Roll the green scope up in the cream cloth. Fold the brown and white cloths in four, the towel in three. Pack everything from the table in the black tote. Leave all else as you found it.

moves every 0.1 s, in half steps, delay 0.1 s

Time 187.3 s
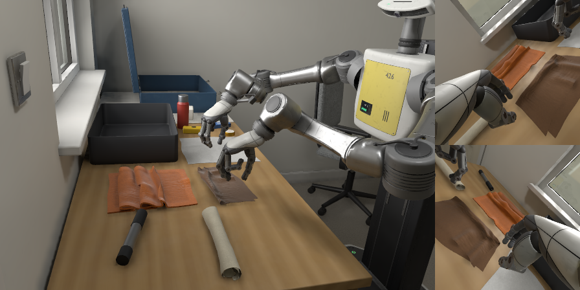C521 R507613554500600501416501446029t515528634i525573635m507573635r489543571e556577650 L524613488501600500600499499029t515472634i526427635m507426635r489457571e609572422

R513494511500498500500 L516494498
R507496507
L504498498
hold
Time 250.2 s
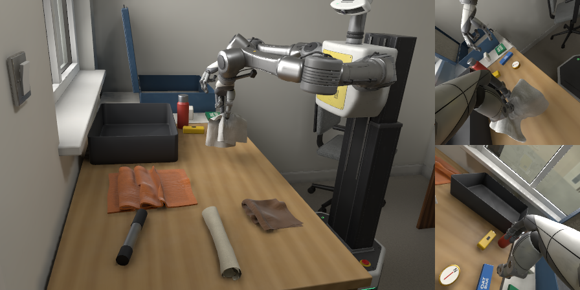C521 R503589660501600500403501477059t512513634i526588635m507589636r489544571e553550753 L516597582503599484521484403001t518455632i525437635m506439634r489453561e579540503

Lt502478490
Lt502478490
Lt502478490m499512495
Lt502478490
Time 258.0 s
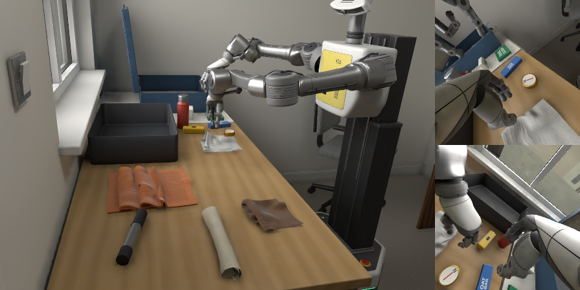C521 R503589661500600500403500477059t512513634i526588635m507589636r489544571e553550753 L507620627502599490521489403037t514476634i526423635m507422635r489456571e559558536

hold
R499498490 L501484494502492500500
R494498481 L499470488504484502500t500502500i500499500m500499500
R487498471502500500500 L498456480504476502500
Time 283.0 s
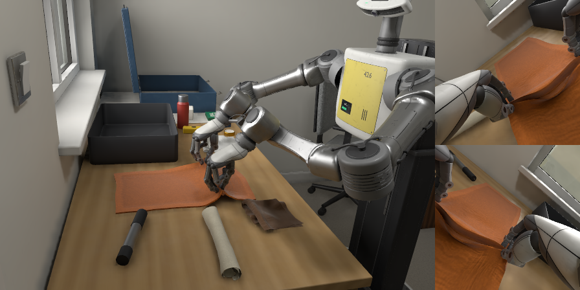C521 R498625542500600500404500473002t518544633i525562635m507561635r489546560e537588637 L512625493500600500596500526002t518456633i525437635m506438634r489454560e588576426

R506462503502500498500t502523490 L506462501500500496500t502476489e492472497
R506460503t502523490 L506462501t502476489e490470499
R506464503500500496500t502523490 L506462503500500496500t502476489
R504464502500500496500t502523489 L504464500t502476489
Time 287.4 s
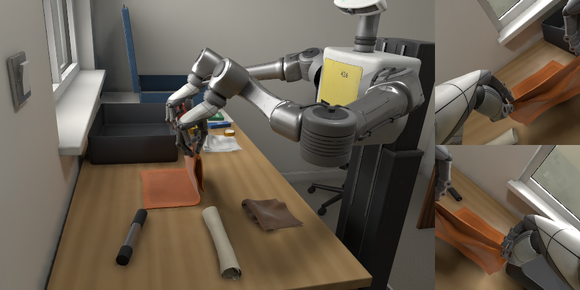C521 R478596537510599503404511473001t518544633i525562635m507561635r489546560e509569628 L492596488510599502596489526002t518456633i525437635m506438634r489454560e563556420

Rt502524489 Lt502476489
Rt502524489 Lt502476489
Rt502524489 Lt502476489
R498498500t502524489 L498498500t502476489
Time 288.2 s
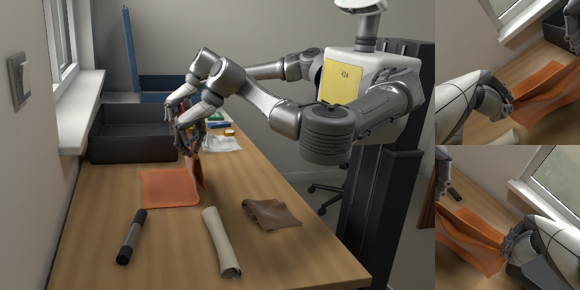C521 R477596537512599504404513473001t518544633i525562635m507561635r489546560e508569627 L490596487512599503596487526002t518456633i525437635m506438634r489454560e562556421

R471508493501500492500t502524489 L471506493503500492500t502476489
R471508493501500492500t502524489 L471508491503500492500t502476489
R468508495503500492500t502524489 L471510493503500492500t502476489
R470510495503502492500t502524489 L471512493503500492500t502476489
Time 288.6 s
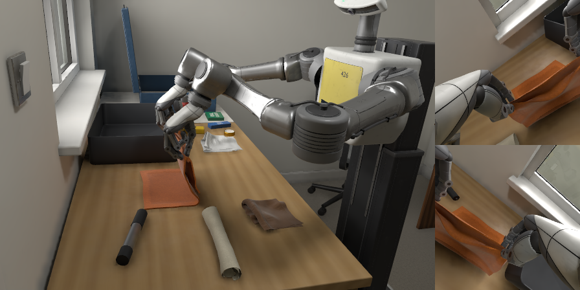C521 R470598535519598505406519474001t518544633i525562635m507561635r489546560e507568623 L484598486519598505595481526002t518456633i525437635m506439634r489454560e559556424

R471514493503502492500t502524489 L471512493501500492500t502476489
R472516495503500494500t502524489 L473514493501500494500t502476489
R474518495501500494500t502524489 L474516495501500494500t502476489
R476518496501500494500t502524489 L477520494503500494500t502476489
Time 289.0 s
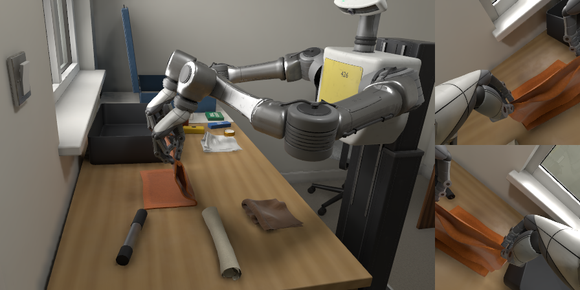C521 R464601534525597507407526475001t518544633i525561635m507561635r489546560e506567618 L478601484525597506593474525002t518456633i525437635m506439634r489454560e556556428

R476520496501500494500t502524489 L476520496503500494500t502476489
R478522496502500496500t502524489 L479522494501500494500t502476489
R480524496502500496500t502524489 L480522496500500496500t502476489
R480524496500500496500t502524489 L480524496502500496500t502476489
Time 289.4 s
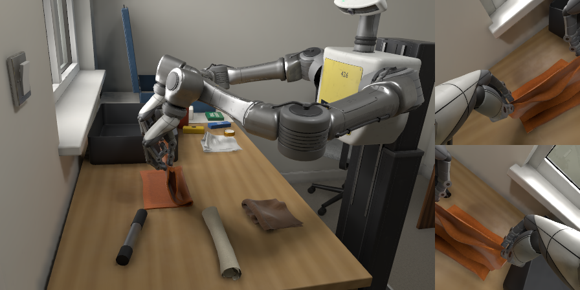C521 R459605533529595508408531475001t518544633i525561635m507561635r489546560e506568615 L473605483530595508592469525002t518456633i525437635m506439634r489454560e553558431

R480524498501500494500t502524489 L480524496502500496500t502476489
R480524498t502524489 L480524496500500496500t502476489
R480524496502500496500t502524489 L482526496500498496500t502476489
R482526498502500496500t502524489 L482526496500500496500t502476489
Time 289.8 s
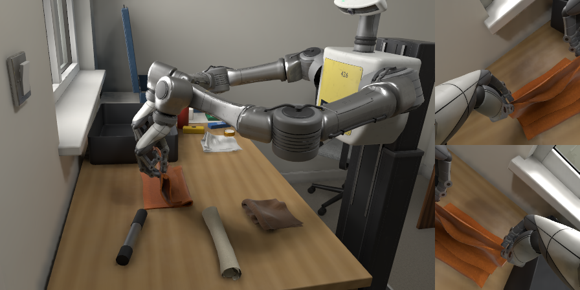C521 R455611532533594509409534475001t518544633i525561635m507561635r489546560e506569611 L468611482533594509591466524001t518456633i525437635m506439634r489454560e551560435

R484526496500500496500t502524489 L484526496500500496500t502476490
R484528498500500496500t502524489 L484526496500500496500t502476490
R486528499t502524489 L486528497t502476489
R488528499502500498500t502524489 L488528497500500498500t502476489i498513495m500512494
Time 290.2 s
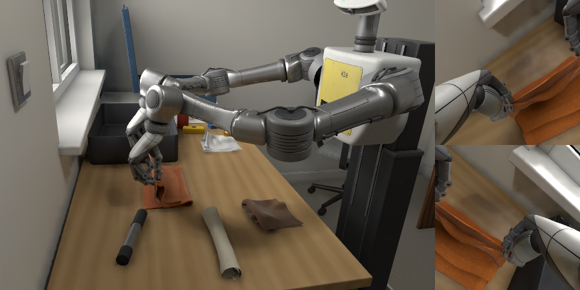C521 R451617531537593510411538475001t518544633i525561635m507561635r489546560e506570606 L464616482537593510589462524001t518456633i525437635m506439634r489454560e548562439

R488530499502500498500t502524489 L490530497502500496500t502476489
R490530497500500496500t502524489 L490530497t502476489e485508525
R492530497t502524489 L490530497500500498500t502476489
R494528499500500498500t502524489 L492526497500500498500t502476489
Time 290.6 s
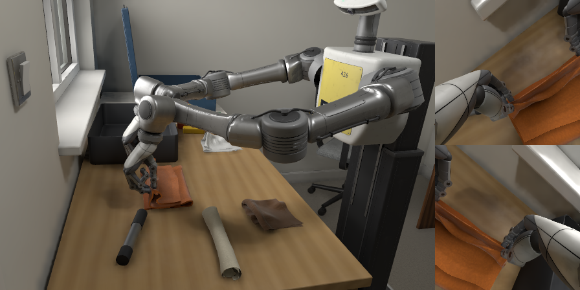C521 R448623531539591511412541476001t518544633i525561635m507561635r489546560e506572602 L462623481539591511588459524001t518455633i526437635m507439634r489454560e546565443

R496524500t502524489 L496524498t502476489
R498518500500500498500t502524489 L498520500500500498500t502476489
R498514500t502524489 L500514500t502476489
R500508500t502524489 L500508500t502476489
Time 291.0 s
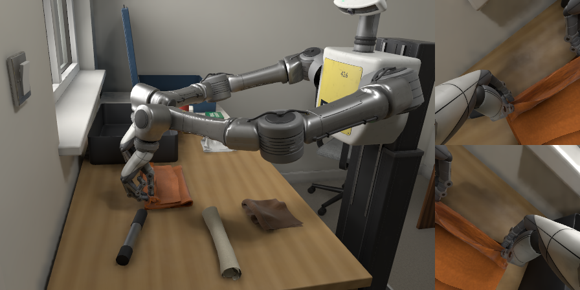C521 R446628530541591511413542476001t518544633i525561635m507561635r489546560e507574599 L460629481541591511587458524001t518455633i526437635m507439634r489454560e545567446

R502504502t502524489 Lt502476489
Rt502524489 Lt502476489
R502498502t502524489 Lt502476489
Rt502524489 Lt502476489
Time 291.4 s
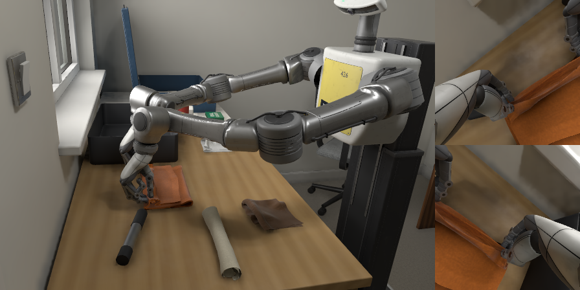C521 R446630530541591511413542476001t518544633i525561635m507561635r489546560e507574599 L460630481541591511587457524001t518455633i526437635m507439634r489454560e545567447

R500498500t502522490i498488495m499488494r500500501 L502498498500500502500t502479490i497512496m498511495r500500501
R498498500500500504500t501511496i499494498m499494497r500499505 L500498498500500504500t501490496i498507498m499506498r500502505
R496498500499500506500t499497500i500501500m500501500r500499506 L498498498497500506500t499504500i499500500m500499500r500503507
R496498500499500508500t498491501i501506500m500506500r500497508 L496498498497500508500t498509501i500496500m500495501r500501506
R494498499497500510500t499493501i501503500m500504500r500498507 L494500497497500510500i500497500m500496501r500501506
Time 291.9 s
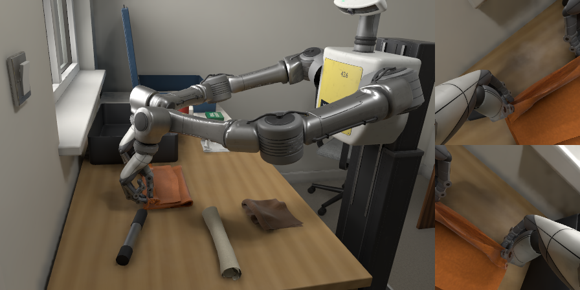C521 R445630530539591511412541476002t517543633i525562635m506561635r489545564e507574599 L459630480539592511588460524003t517458633i525437635m507439635r489456565e545567446

R494498497497500510500t498490501i500506500m500506500e500498504 L492500495497500510500t498509501i501495501m500494501r500500505
R494498497497500510500i500502500m500503500 L494498497497500510500t499504500i500498500m500497500
R492496497497500512500t499492500i500504500m500504500 L494498499497500510500t499505500i500496500m500496500r500500501
R494498499497500512500t499497500 L494498499499500510500i500498500m500498500
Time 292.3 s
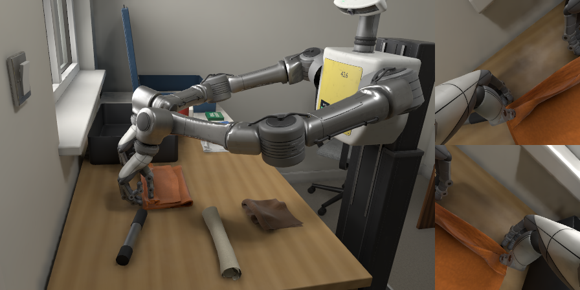C521 R443630529532594509409533475020t515531634i526568635m507568635r489543571e507575601 L457630479532594508591467525019t516468634i525433635m507432636r489456572e546569445

R494498499497500510500i500504500m500503500 L494498499499500512500t499504500i500496500m500497500
R496500500497500510500t500499500i500504500m500504500 L496498500497500512500m500497500
R494498497497500510500 L494498497497500510500t499503500i500497500
R494498497497500510500t500499500i500502500 L492496497497500510500t500503500i500498500m500497500
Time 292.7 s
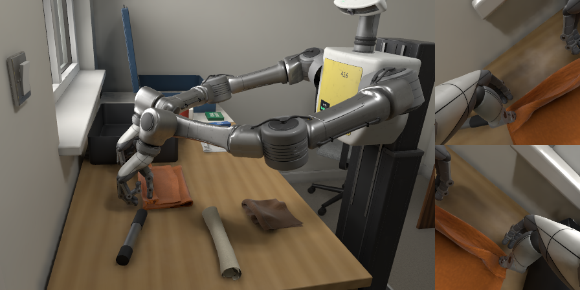C521 R441630529526596508407527475027t515529634i526572635m507572635r489543571e507576603 L455630479526596507593474525027t515472634i525429635m507429636r489457571e548570443

R492496499497500510500t500499500m500501500 L492496497497500510500i500498500
R492496499497500512500t500498500i500502500m500502500 L494496497497500512500t500502500i500498500m500498500
R494492499497500512500 L494494497497500512500t500500499
R498490500497500510500t500498500i500502500m500502500 L498490500499500510500t500501500i500498500m500498500
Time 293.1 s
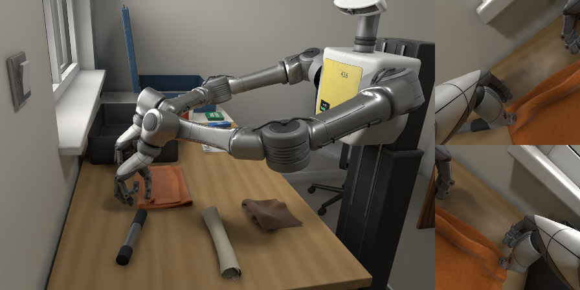C521 R439630528519598505405520474031t515527634i526574635m507574635r489543571e508577604 L453630478519598505595481526033t514475634i525426635m507426636r489457571e548570442

R502484500497500510500 L502484502499500510500
R504480500497500510500t500498500i500502500m500502500 L504478502497500510500i500498500m500498499
R506474501497500508500 L504474500497500508500m500499500e501488494
R504472502499500506500t500498500i500502500m500502500 L504470500497500506500t500501500i500498500m500498500
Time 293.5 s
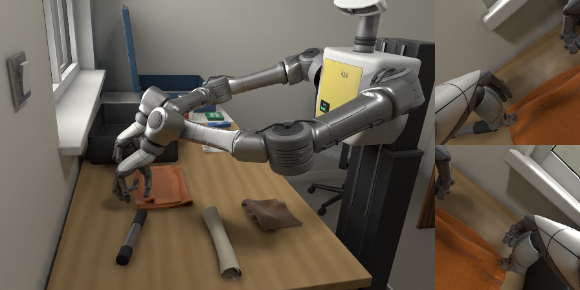C521 R438627528512599504404512474035t514525634i526576635m507576635r489543571e508578607 L452627478512599503596488526036t514476634i526424635m507424635r489457571e550571440

R502470502499500506500 L504470500499500506500
R502472500 L502472500500500504500t500501500
R502474500498500502500t500499500 L502476500
R502480500 L502480500500500502500
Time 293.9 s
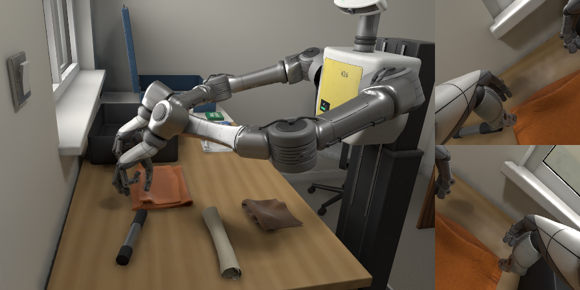C521 R438622528508600503404508474038t514524634i526578635m507578635r489543571e508576609 L452622478508600502596492526038t514476634i526422635m507422635r489457571e551568438

R504484500500500502500 L502484500
R504490500 L502488500
R502494500
hold
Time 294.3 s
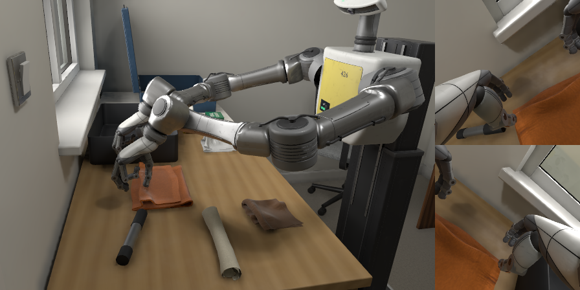C521 R438619528507600502404507474039t514523634i526578635m507578635r489543571e507575610 L452619478507600502596493526038t514477634i526422635m507422635r489457571e551567437

hold
hold
R506480503 L505494494500502502500t500501500
R510462503 L505490486t500502500i500499500m500499500
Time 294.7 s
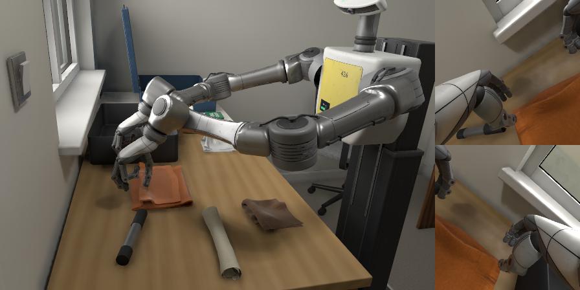C521 R438619528507600502404507474039t514523634i526578635m507578635r489543571e507575609 L452619478507600502596493526038t514477634i526422635m507422635r489457571e551567437

R512442505500500502500 L506486479498504504500i500498500m500498500
R515432508500500504500 L507484475498506504500
R517426510e492464515 L507484469498508504500t500502500i500497500m500498500
R519424514498500502500 L509486469500508504500i500499500
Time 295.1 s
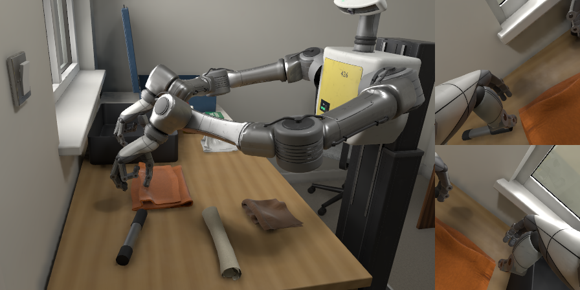C521 R440607529505600502404505474039t514523634i526578635m507578635r489543571e507571612 L453616473504600501597496523042t514478634i526420635m507420635r489457571e553566434

R522422516 L508492465500508504500t500502500i500498500m500498500
R526422521500500502500 L508496465500508502500i500499500
R527428527500498502500 L508498465500508502500t500502500
R528432537 L510498465500508502500i500499500m500499500e514492481
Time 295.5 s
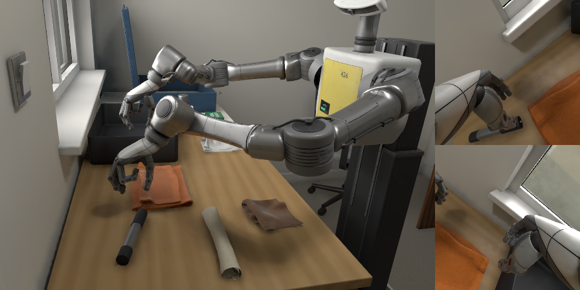C521 R445591533503600501404503474039t514523634i526578635m507578635r489543571e505564617 L454615466502600500598498517046t514480634i526418635m507418635r489457571e557565428

R527440547500498500500 L510500465500508502500m500499500
R525444555500498502500 L510498465500508502500t500501500i500499500m500499500
R522452562500496502500 L510502465500508502500t500501500i500499500m500499500
R521458566500496500500 L508500465500508502500t500501500i500499500m500499500
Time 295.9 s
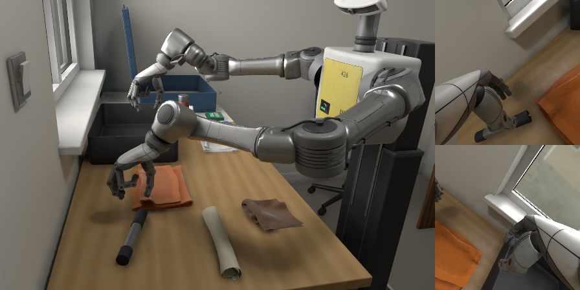C521 R450579542501600500404501472039t514523634i526578635m507578635r489543571e507559626 L455615459501600500599499511048t513482634i526417635m507417635r489457571e561564423

R519462570500496500500 L508502465500508502500t500501500i500499500m500499500
R519466572500496500500e522480562 L510504465500508500500t500501500i500499500m500499500
R516472576500496500500 L510506465500508500500t500501500i500499500m500499500
R516476576500496500500 L509506467500508502500t500501500i500499500m500499500
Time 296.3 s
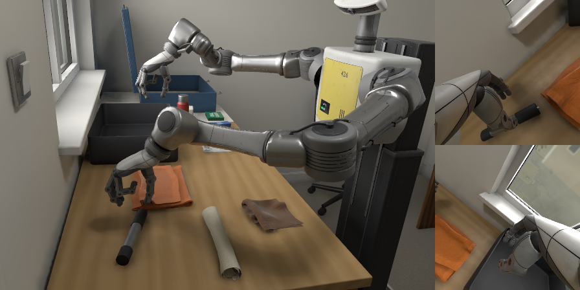C521 R453572557500600500405500469039t514523634i526578635m507578635r489543571e511555639 L457616451501600499600499505051t513483634i526416635m507416636r489457571e565564420

R516480576500496500500 L509508467500508502500t500501500i500499500m500499500
R516482576500496500500 L507508467500508500500t500501500i500499500m500499500
R513486570 L507508471500508500500t500501500i500499500
R512492560500498498500 L507508475500506500500
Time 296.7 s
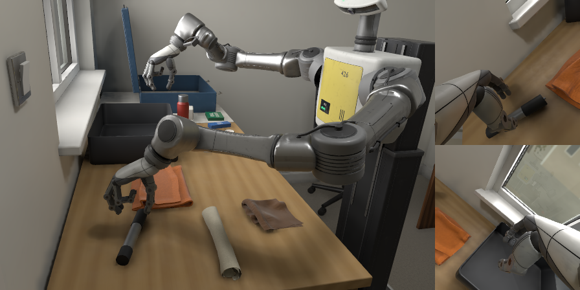C521 R456568573500600500406499466039t514523634i526578635m507578635r489543571e517552654 L458618444500600499600500499053t513484634i526415635m507414636r489457571e568564417

R510494543500498498500 L506508480500504500500
R507494531502498500500 L505504486500504500500
R504498517
hold
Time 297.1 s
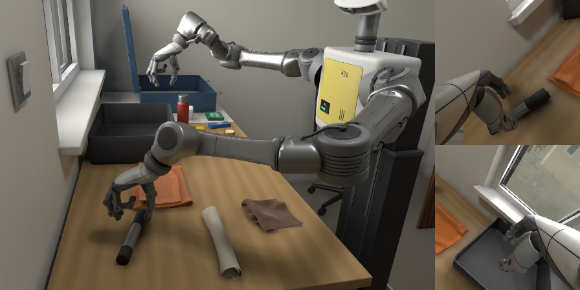C521 R457567581500600500406500465039t514523634i526578635m507578635r489543571e523551661 L459620441500600499600500496053t513484634i526414635m507414636r489457571e570564415

hold
hold
hold
L502506500m500501500
L502516500
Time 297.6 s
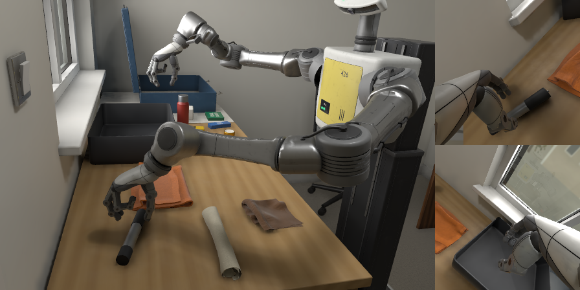C521 R457567581500600500406500465039t514523634i526578635m507578635r489543571e523551662 L459620441500600499600500496053t513484634i526414635m507414636r489457571e570564415

L502524498502498500500
L502528498t500499500i500501500
L502532498500498500500
L502534498500498500500
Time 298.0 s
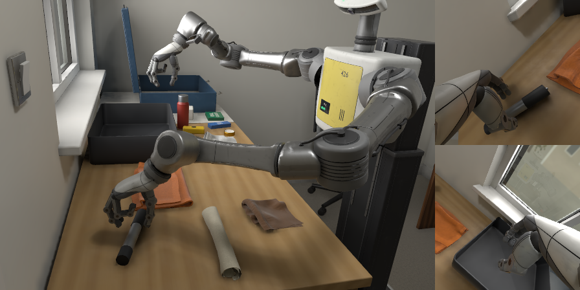C521 R457567581500600500406500465039t514523634i526578635m507578635r489543571e523551662 L459626440500600500600500497052t513484634i526415635m507415636r489457571e570567416

L502530498
L504524500500498502500e495510506
L504518500e495508506
L502510500500498500500
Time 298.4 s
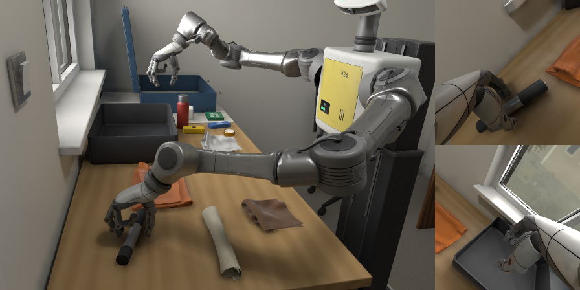C521 R457568581500600500406500465039t514523634i526578635m507578635r489543571e523551662 L459632440500600500600500498052t513483634i526415635m507415636r489457571e570570417

L502506500
hold
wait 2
Lt501497500i500503500m500504500
Lt501495500i500505500m500505500
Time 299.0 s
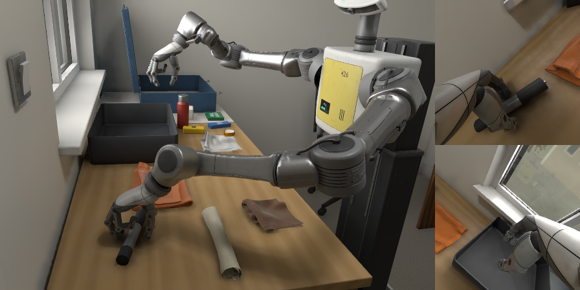C521 R457567581500600500406500465039t514523634i526578635m507578635r489543571e523551662 L459633440500600500600500499052t513483634i526415635m507415636r489457571e570570417

Li500505500m500505500
Lt501496500i500505500m500505500
Lt501496500i500505500m500505500
Lt501496500i500505500m500505500
